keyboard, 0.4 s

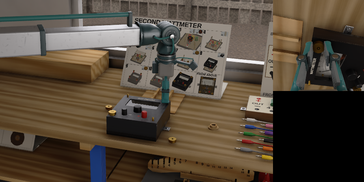R 104 616 1461, 0 100 0, -6 0 -100, 22. Base. Camera 702, 0 38 93, 100 -1 0

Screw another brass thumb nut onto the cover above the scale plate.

> e50 x9
